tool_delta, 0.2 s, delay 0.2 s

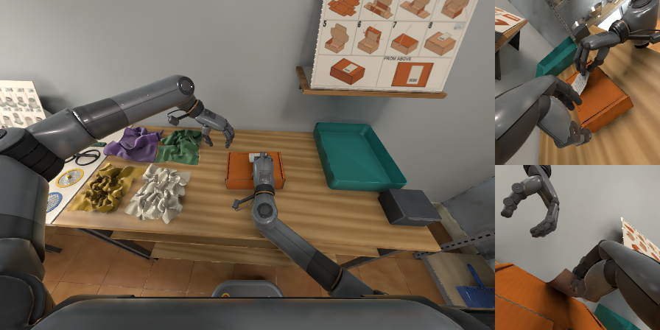R 42 476 415, 1 55 84, 6 -83 55, 0, tips 17 40 122, 24 51 124, 6 53 124, -13 47 119. L -110 432 471, 1 100 0, -100 1 1, 46, tips 17 -15 123, 26 -78 125, 6 -78 125, -15 -79 121. Base. Head 0 50. Camera 1398, 0 77 64, 100 0 0

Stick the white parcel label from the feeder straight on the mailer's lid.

R498478504499500500501t504517493i499486493m500493497r500500500 L503443517500500498501t500500500i500500500m500500500r500500500 B500500500
